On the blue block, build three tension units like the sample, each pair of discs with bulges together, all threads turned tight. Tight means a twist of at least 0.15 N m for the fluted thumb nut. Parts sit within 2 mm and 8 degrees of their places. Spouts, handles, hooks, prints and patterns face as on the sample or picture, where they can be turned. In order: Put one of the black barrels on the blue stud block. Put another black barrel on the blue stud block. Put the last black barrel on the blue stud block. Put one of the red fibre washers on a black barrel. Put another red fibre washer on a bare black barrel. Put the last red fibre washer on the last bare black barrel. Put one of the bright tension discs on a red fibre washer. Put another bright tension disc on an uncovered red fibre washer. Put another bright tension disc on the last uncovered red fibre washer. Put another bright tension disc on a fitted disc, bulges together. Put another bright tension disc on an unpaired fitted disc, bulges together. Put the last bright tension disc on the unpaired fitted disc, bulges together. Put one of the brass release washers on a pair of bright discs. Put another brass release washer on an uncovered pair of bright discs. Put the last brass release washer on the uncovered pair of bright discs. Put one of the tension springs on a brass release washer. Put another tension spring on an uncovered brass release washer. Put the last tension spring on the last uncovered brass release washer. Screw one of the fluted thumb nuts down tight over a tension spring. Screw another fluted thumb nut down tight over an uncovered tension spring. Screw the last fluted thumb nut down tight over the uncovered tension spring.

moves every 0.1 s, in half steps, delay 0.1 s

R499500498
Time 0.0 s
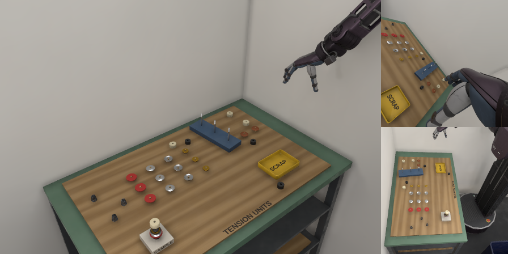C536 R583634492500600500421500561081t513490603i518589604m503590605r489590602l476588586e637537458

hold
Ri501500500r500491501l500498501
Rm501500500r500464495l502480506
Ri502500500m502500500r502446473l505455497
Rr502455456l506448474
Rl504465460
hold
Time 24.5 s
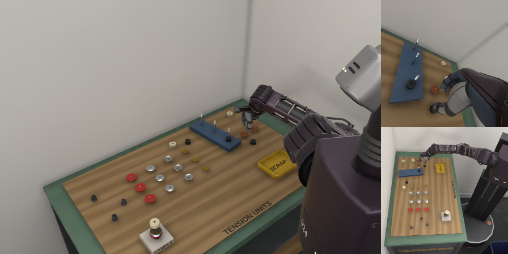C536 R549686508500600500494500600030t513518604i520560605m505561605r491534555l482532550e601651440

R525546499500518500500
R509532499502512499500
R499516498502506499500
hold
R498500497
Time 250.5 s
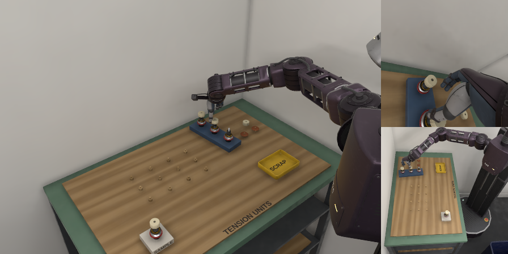C536 R516685529499600500501500600049t521503604i520565605m506564605r492534555l482533550e580622487

R533500473t490509500
R517502459t485502501
R493502458t485492502
R475504464t487485503
R471502476t493481503
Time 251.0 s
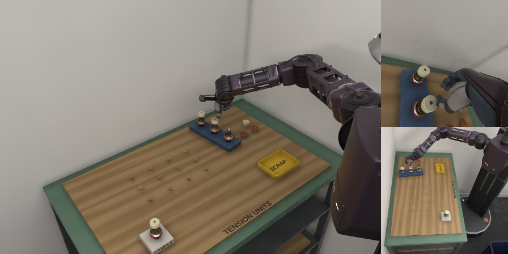C536 R522685525499600501503499600022t513529602i520565605m506564605r492534555l482533550e586621488

Rt500482502
Rt505487501
R499500498t506494500
Rt505502500
Rt504506500
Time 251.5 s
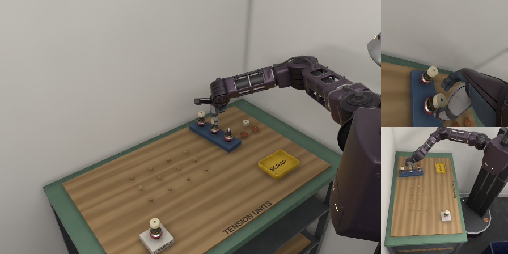C536 R518686522499600501501499600044t508508604i520565605m506564605r492534555l482533550e583622487

hold
R502498496
Rt502503500
Rt502503500
Rt501503500
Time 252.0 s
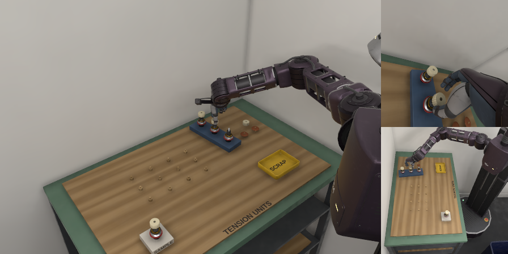C536 R518686522499600501501499600040t512512604i520565605m506564605r492534555l482533550e583622487

Rt501504500
hold
R493498504t501504500
R480498510t501504500
R477500519t501505500
R482500532t502508500
R500500538
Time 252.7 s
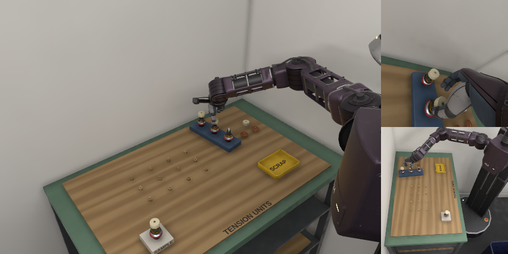C536 R516686523499600500501500600042t512510605i520565605m506564605r492534555l482533550e580622487

R521498534t500510499
R535498518t497508499
R544498499t495505499
R533498477t495500499
R517498463t498496500e519490505
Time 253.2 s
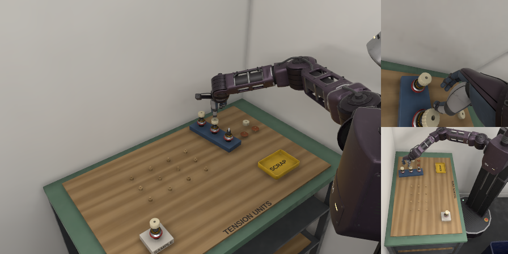C536 R520686530499600500502500600031t514520604i520565605m506564605r492534555l482533550e583622487

R505500466t500494500e507488503
Rt501493501e503494501
Rt501494501
hold
Rt501497501
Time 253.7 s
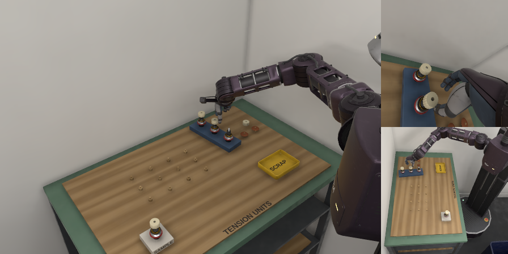C536 R522686525499600501501499600037t512515604i520565605m506564605r492534555l482533550e586620488

Rt502498500
hold
R498498497
hold
R496498498t502500500
Rt502501500
hold
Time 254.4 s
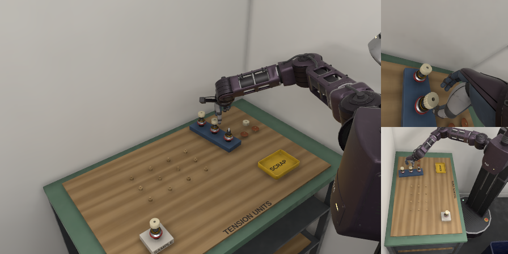C536 R522686524499600501501499600040t512512604i520565605m506564605r492534555l482533550e586620488

Rt503502500
R498498497
R488498488t503503500
R475498482
R465498489t504503500
R463498504
R471500522t505504500
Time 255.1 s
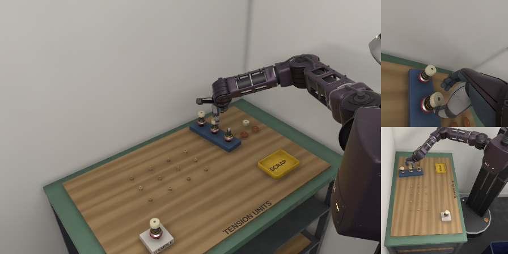C536 R518686522500600501501499600040t510512604i520565605m506564605r492534555l482533550e583621487

R486500534t504506500
R508500535t502507500
R522498529t500506500
R521498515t498503500
Rt497501500
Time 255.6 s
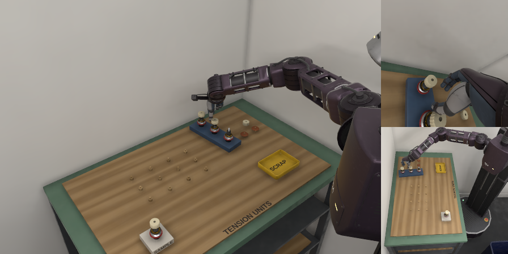C536 R516686530500600500501500600035t517517605i520565605m506564605r492534555l482533550e579622487

Rt497498500
Rt497497500
Rt497496500
R510498494t497495500
R523498488
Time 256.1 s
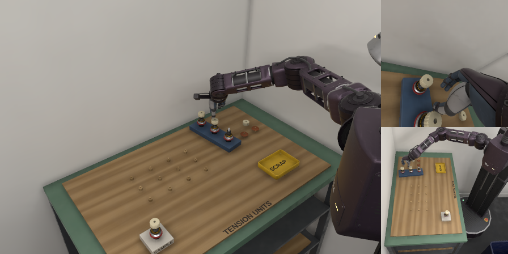C536 R517686531499600501501499600034t514518604i520565605m506564605r492534555l482533550e581622487

R529498478t497494500
R522500463t497492500
R504500457t498491500
R483500461t500491500
R477500474t502494500
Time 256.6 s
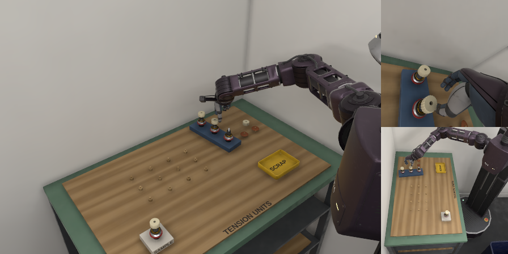C536 R522686525499600501501499600037t510514604i520565605m506564605r492534555l482533550e586621488

R484500486t503497500
Rt502502501
Rt501504500
R502498499
R497498499t500503500
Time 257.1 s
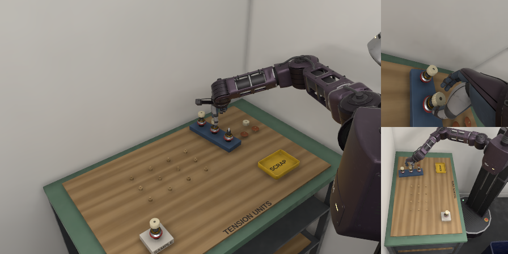C536 R519686522499600501501499600041t512511605i520565605m506564605r492534555l482533550e584621487

R484498505
R473498510t501503500
R477498509t503505500
Rt503507500
Rt503507500
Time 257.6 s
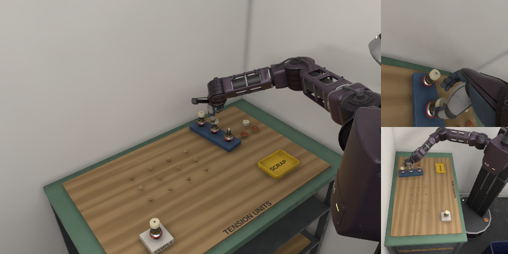C536 R515686523499600500501500600042t511510605i520565605m506564605r492534555l482533550e580622487

Rt501505500
Rt500505500
R501498497500492500500i500498500m499498500
R498500497500480500500t499511498i500494499m499495499r500500498l500500499
R498498497500472500500t499518496i499490499m499491498l501500498
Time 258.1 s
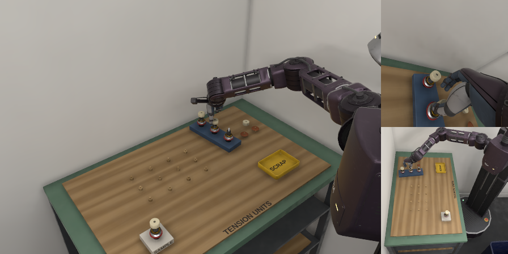C536 R515686523499600500500500600037t515515605i520564605m506564605r492534555l482533550e580622487

R498498497501468502500t498500499i500499500m501500500r500500501l501500500
R499496498501466502500t497496500i500503500m500503501
R499494498500464500500t495492501l500500501
R500492496500466500500t495493501
R501488494500468500500t494494500
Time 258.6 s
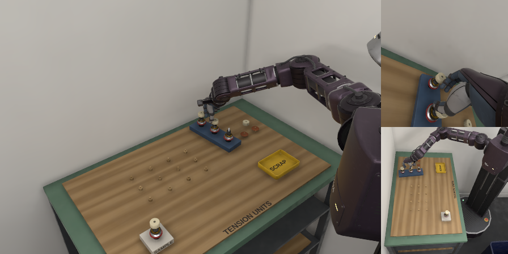C536 R513686523499600500472499596030t516519604i520561605m505562605r492534556l483533550e585621488

R504488495500470500500t494494500
R503486498500470500500t493495500
R506488499500470500500
R509486499502470499500t492498500
R511490498502466499500
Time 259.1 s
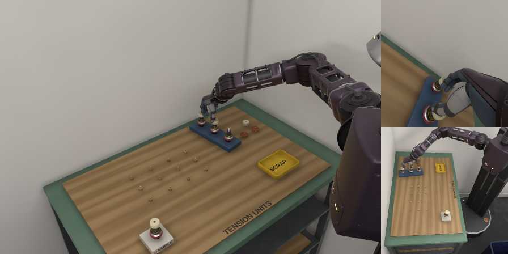C536 R512683523499600500448499586037t516513605i520562605m505563605r492534556l482533550e590619488

R511490498500464500500t491502499
R510492496500462500500t491504499
R507494493500460500500t499505499
R506498491500460500500t504503500
R506498491500462500500t506502500
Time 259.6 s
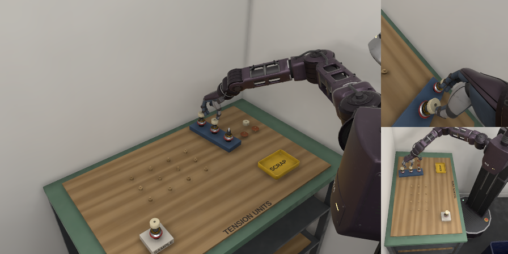C536 R515682522499600501424499565036t507514604i520562605m505563605r492534556l482533550e595618489

R506498491500460500500
R506498491500460500500
R509498492500460500500
R509500492502460499500
R507500493502460499500
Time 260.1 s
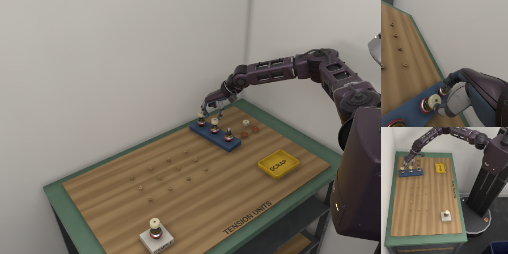C536 R517682521499600500407499536034t513516604i520562605m505563605r492534556l482533550e597617489

R505502492500462500500
R505504492500464500500
R503506493500466500500
R501506494500468500500
R500508496500470500500
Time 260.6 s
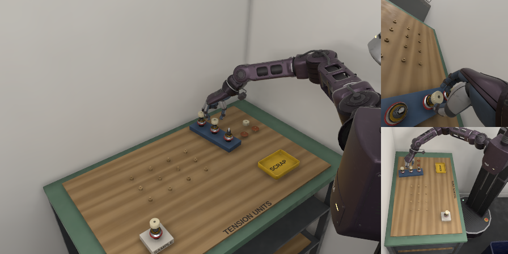C536 R518683520499600500400499505034t513516604i520562605m505563605r492534556l482533550e596618489

R501506497502470499500e478506499
R501508497502470499500
R499504498500472500500
R501506497500472500500
R501504497500472500500
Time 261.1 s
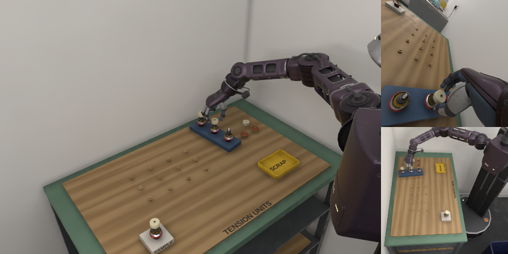C536 R518685519499600500402499479034t513516604i520562605m505563605r492534556l482533550e590620488

R501504497502472499500
R501502497502472499500
R501502497500472500500
R501500497500478500500t500504500i500496500m500495500
R501498497
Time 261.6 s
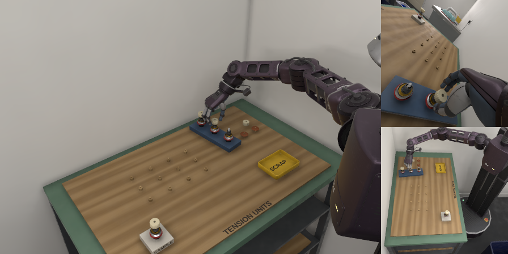C536 R518686519499600500411500455034t513516604i520562605m505563605r492534556l482533550e583624487

Rt500504500m500495500
R501498497t500504500i500497500m500495500
R501500497t500504500i500497500m500495500
Rt500504500i500497500m500495500
Rt500504500i500497501m500499500
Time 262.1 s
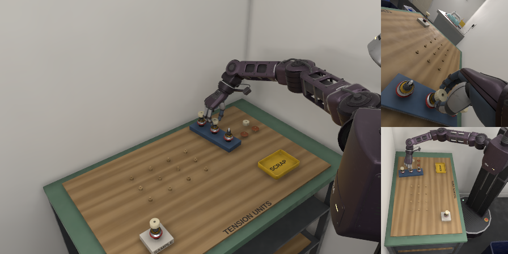C536 R518686520500600500413500451023t513521604i520557605m505555606r492534556l482533550e581624487

Rt500499500i500496501
Ri500496500
Rt501509498i500497499m500494498r500500499
Rt502524492i499491496m500488495r500500497l500500498
Rt503530488i498488495m500486493
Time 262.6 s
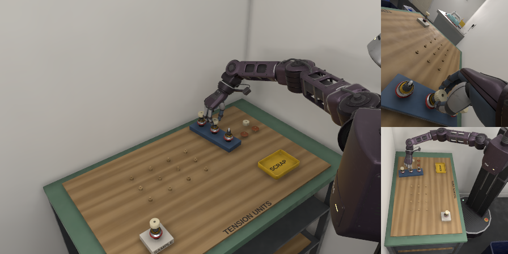C536 R518686519500600500413500451021t513521605i520554606m505554605r492534556l482533550e581624487

Rt503528489i498487495m500487494l501500498
Rt504528489i498486495m499486494r500500498l501500498
R503498493t504528488r500500498
Rt504530487i497485495m499484493r500500498l500500498
R502498496t505532485i497484494m500484492r500500498l500500498
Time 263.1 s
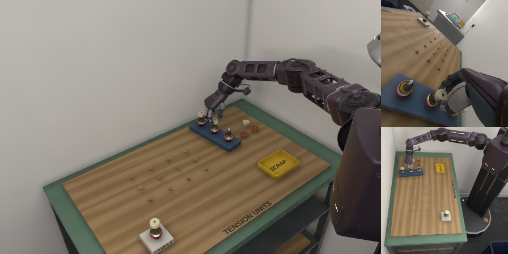C536 R518686520499600500413500451017t512524604i520554605m504553605r492534552l483533546e581624487

Rt506535482i497482493m500482491r500500498
Rt506536481i497481492m500481490r500500498l500500498
R502498496500506500500m499481490r500500498
R502498496500542500500l500501499
R501498497502580499500i499480492m503484492r499501499l500501499
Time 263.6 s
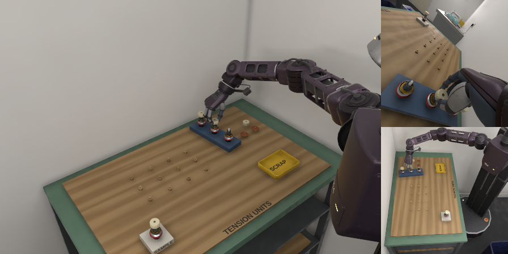C536 R518686520500600500411500455016t513524604i518555605m502551605r492533549l482533544e582624487

R504498495500590500500
R504498495498580501500
R502498496498572501500
R501498494500570500500t503535482i498478491r500501499l500501499
R501498494500570500500
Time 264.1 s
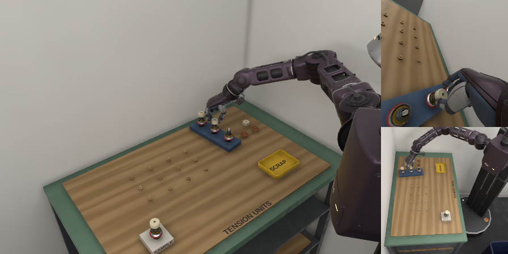C536 R518686520500600500403500523015t514525604i519556605m500550604r491534548l482534543e597618489

R500498496500570500500
R501498497500568500500t502534482m505484491r500501499
R501498497501564502500
R501498497503562501500e478500502
R501498497502562499500t501534482
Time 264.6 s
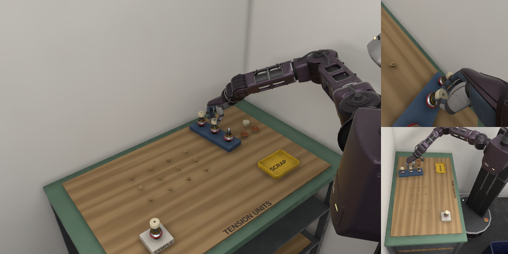C536 R518686519499600500430500572015t513525604i517556605m499550604r492536547l482535542e597618489

R501498497500562500500
R502498499500562500500
R502498499500560500500
R502498499500560500500t500534483
R502498499500560500500
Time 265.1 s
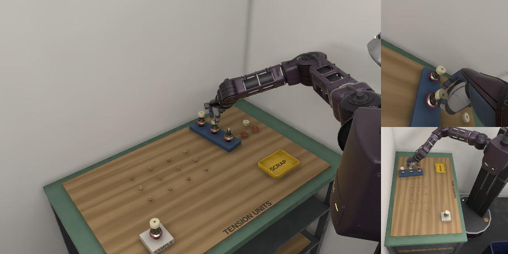C536 R518686519499600500476500597015t512525604i517556605m499550604r492536547l482535542e590619488

R502498499500560500500
R502498496499558498500e448500492
R504500495499556498500e441474492
R504500495499556498500t503535482m505482490e432454488
R504498495500558500500e428450483
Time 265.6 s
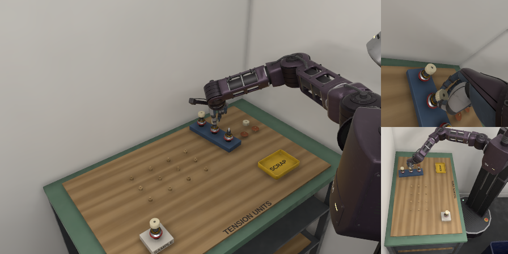C536 R518686519499600500526500596015t508525604i517554605m499551605r492536547l482535542e577619487

R505498497500560500500e425460478
R505498497500560500500
R504498495500548500500t508534483i499481492m502481490
hold
hold
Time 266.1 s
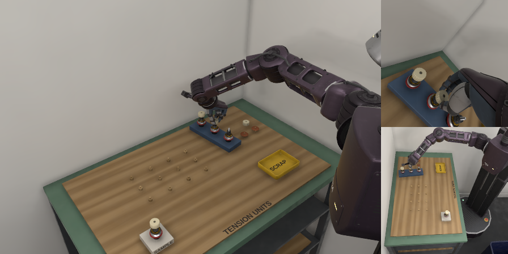C536 R518686520500600501567499574014t504525603i518552605m501553605r492536547l482535542e561611481

R506496494t511534483m505481489
Re493494497
Rt512534483m504482490
R504496495498500501500
Ri498480491m502483491
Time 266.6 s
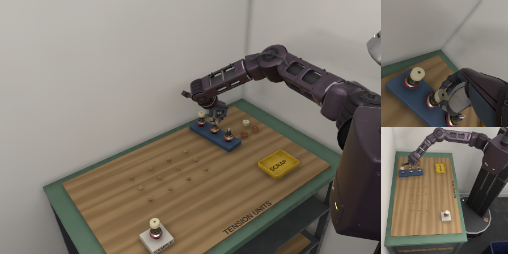C536 R519686519500600501568499574014t507526603i519554605m504551605r492536547l482535542e560611481

Rt507526489i498484494m499488494
R491496501t502509498i499495499m497495498
R488496500500492500500t501497501i497503501m497502501
R490494499500460500500t503495500i500505500m498505500
R493496500500424500500t503494500i500506500m499506500
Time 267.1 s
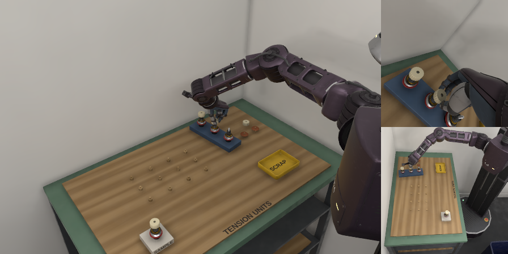C536 R519686519501600501565499576015t503525603i520555606m505551605r492536547l482535542e560611481

R496498498499402503500t506489501i500510500m500511500r500500503l500499503
R498500497498398501500t508490501i499507500m501511500r500499503e600510532
R500500496498398501500t506494501i499503500m501507500r500498506l500498505
R502498499501400502500t503499501m501501500r500500504l500499502
R501496497501400502500t501502500r500500503
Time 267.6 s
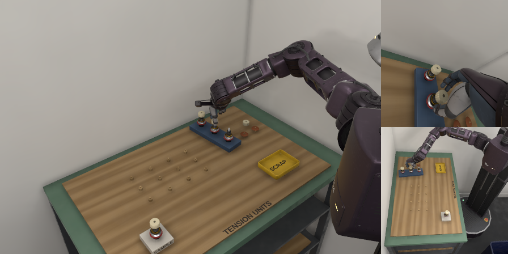C536 R518686519500600500488500599038t512514604i520564605m505564605r492534551l482533546e579610487

R501498497500400500500t500502500r500500502l501500501
R501500497500404500500r500500502
R502500499500408500500e542514500
R502498499498420501500r500500501l500500501
R500498500499430503500l500500501
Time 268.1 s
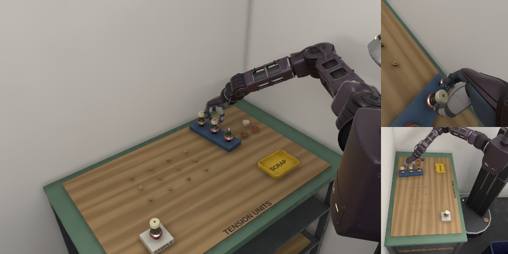C536 R518686519501600500419501558034t512516604i520563605m505563605r492535554l482533548e595613489

R499496498501436502500r500499501l500500501
R499498498503448501500t500504500i500495500m500495500l500500502
R498496497
Rt500504500i500495500m500495500
R500498496500498500500t500504500i500495500m500495500
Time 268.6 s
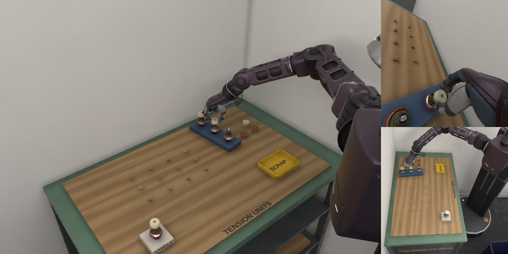C536 R518686520500600501403500522028t512519604i520559605m505559605r492534556l482533550e595614489

Rt500499500i500495500m500495500
Ri500495500m500495500
Ri500495500m500495500
Ri500495500m500495500
Rt501502500i500499500m500499500
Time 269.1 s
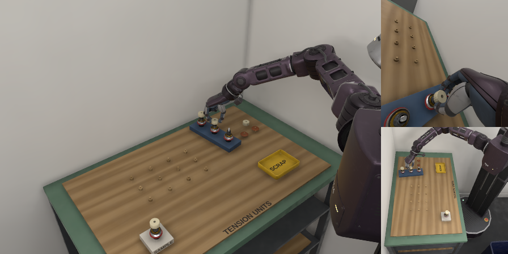C536 R517685520500600500402500522022t512517604i520552606m505552606r492534556l482533550e595614489

Rt502516496i499493497m500494496r500500499l500500499
Rt503530490i498486494m499487493r500500497l501500498
R502500496500504500500t505538483i497481491m499482490
R502498496500524500500t505536484l501500498
R502498496500546500500t506536483i496480491m500481490r500500498l500500498
R501498494500558500500r500500498
R502498496500560500500r500500498l500500498
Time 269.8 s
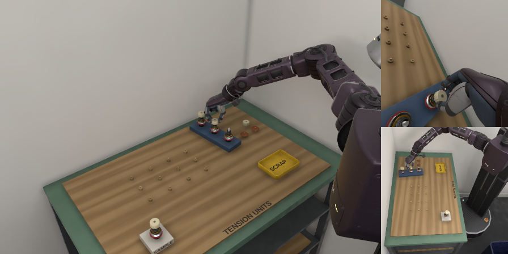C536 R518686520500600500407500536016t509522604i521551605m504551605r492534553l483533548e596614489

R501498497500560500500t509535483r500500498
R501498497500560500500
R501498497501562502500t510535483r500500498l500501498
R501498497501558502500
R501498497500538500500
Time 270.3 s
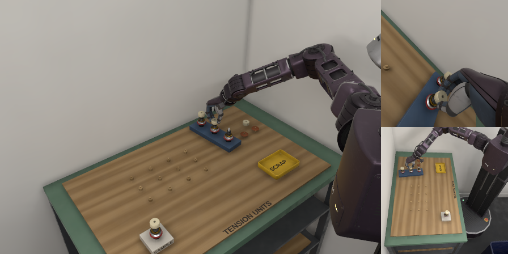C536 R518686520499600500437499578016t508522603i520551605m503551605r492533550l482533545e593613489

Rt512536483m501480489r500501499l500501499
hold
R502498496500502500500
Rt514536482r500501499l500501499
hold
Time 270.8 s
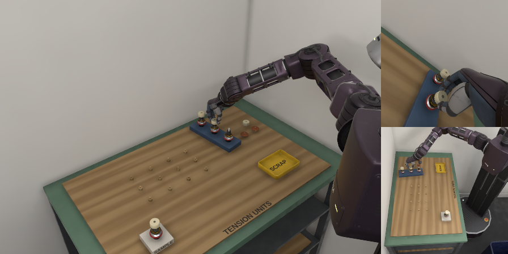C536 R518686520499600501450499587016t507522603i520550605m504552605r492534548l482535544e591613489

R502498496500514500500
R502498496500536500500
R501498494500552500500t515536482i496480491r499501499
R500498496500560500500
R500498496500548500500
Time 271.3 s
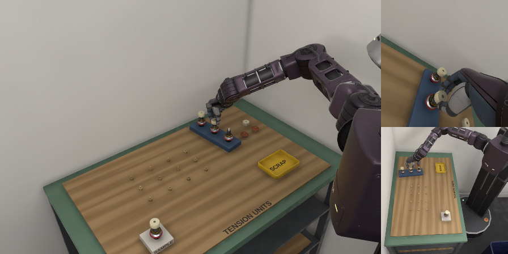C536 R518686520499600501469499595016t507522603i521550605m505552605r492535547l482536543e587613489

R499498494500526500500
R497498495t516536482i492480490
hold
hold
R499500494t507520494i496489496m500489495
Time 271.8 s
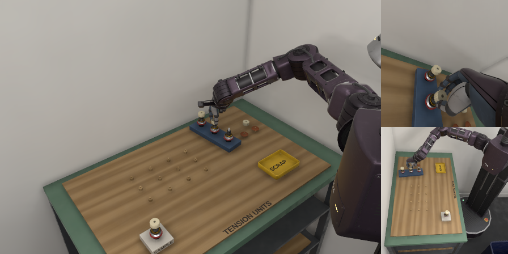C536 R518686520500600501490499599015t511523604i522549605m504552605r491536547l482536543e583613488

R500500493498496501500t499500500i501499500m501500500
R500500493497470499500t499498500i502501500m501502500
R500500493499440498500t500495500i502503499m501503500
R499500494500420500500t501490500i501512499m500509499r500500501l500500501
R500500496500414500500t501492500i499513499m501509499r500498505l500498504
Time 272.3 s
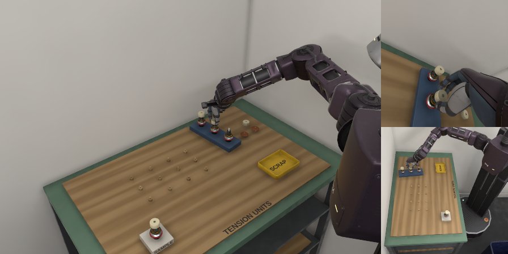C536 R518686519500600500471500596021t510521604i524552606m504556606r491536547l482536543e587614489

R501498497500416500500t502497501i498510500r500499504l500499503
R502498499500422500500t502507501i496496501m501496500r500499507l501498506
R500496500499448503500t501507501i497495501m501495500
Rt501507500i498495500m500495500
Rt500506500i499493500m500495500
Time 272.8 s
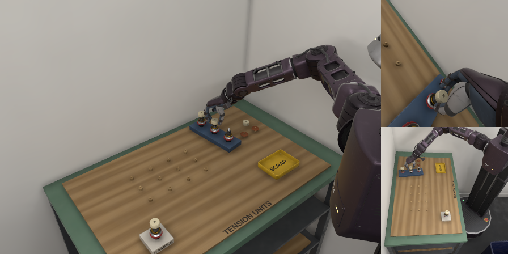C536 R518686519500600500419500558029t512519605i521560606m505560605r491534554l482533549e596614489

R501500497t500506500m500495500
Rt500500499i500494500m500495500
Ri500493500m500499500
Rt501510497i500495498m500496498
Rt502526492i498489496m499489495r500500498l500500498
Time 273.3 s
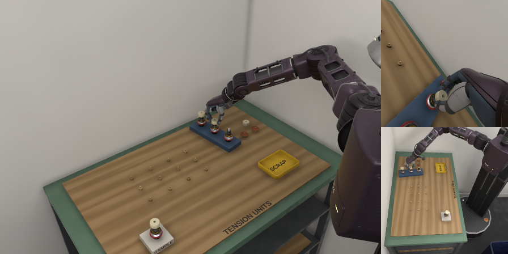C536 R518686519499600500418499557021t513521604i520553606m505556606r491534555l482533550e597614489

Rt503531488i498487494m499487494
Rr500500498l501500498
Rm500486494r500500498l501501498
R501500497502512499500t503529488i497487495r500500498
R501500497500534500500t504532485i497485494m500484493r500500498l500500498e488492503
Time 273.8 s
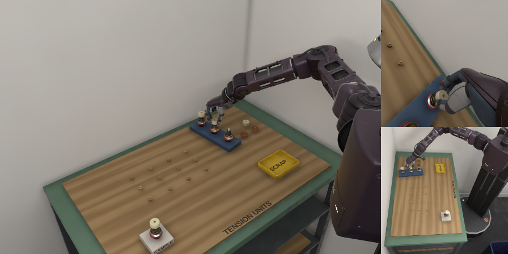C536 R518686519499600500418499557016t513524604i521551605m505555605r491534553l482533548e597615489

R501500497500552500500t504533484r500500498l500500498
R500498500500560500500t506534483i496483493m498482491r500500498
R500498500500548500500t509537481m497479490r500500498l500500498
R503498501500526500500i496484493r500501498
R506498501500510500500t514537481r500501498l500501498
